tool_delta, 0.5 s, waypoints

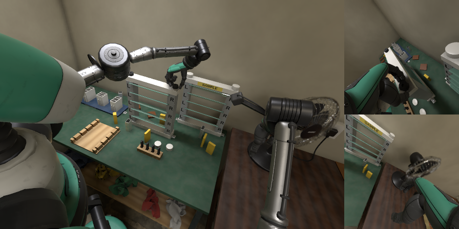R 301 361 338, 2 100 -1, 64 -1 77, 66, tips 15 6 125, 23 87 126, 6 87 126, -10 40 66, -21 39 60. L 57 378 721, 1 100 0, 86 -1 -52, 34, tips 15 -23 124, 24 -71 126, 6 -71 125, -9 -40 66, -21 -39 60. Base. Camera 721, 6 62 78, 99 -10 0

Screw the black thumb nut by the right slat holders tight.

R501500500500500500499t500500500i500500500m500500500r500500499l500500500 L500500500500500516489t500495500i500507500m500505500r500500500l500500500
